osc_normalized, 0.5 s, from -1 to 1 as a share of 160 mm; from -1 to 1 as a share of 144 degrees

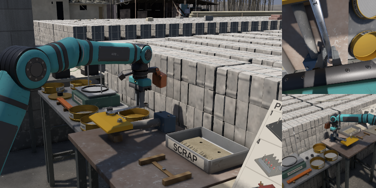R 813 399 110, 0 2 -100, -16 99 2, 16. Camera 251 -833 511, 40 88 -25, 91 -42 -1

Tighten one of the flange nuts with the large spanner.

[-0.090, -0.463, -0.001, 0.000, -0.002, -0.194, 1.00]
